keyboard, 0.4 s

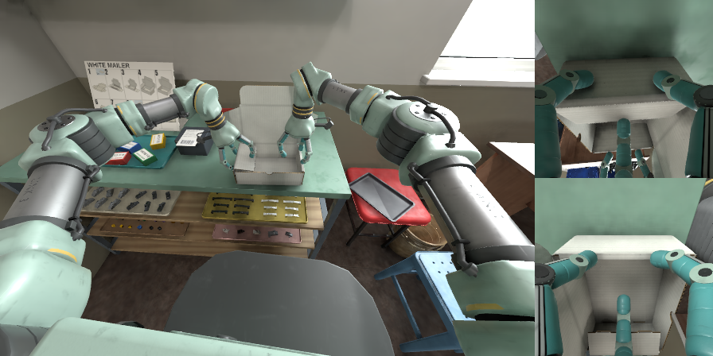R 104 404 506, 1 100 0, -52 0 -85, 67, tips 0 -41 146, 36 21 146, -36 21 147. L -102 423 509, 32 94 8, -46 9 88, 74, tips 0 45 147, 40 -23 147, -39 -22 146. Base. Head 7 46. Camera 489, 0 72 69, 100 0 0

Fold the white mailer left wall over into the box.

R> z5 L> a10 f18 w8 q1 j11 x15 thumb 0 -7 -2 index -7 5 -2 middle 8 5 -1
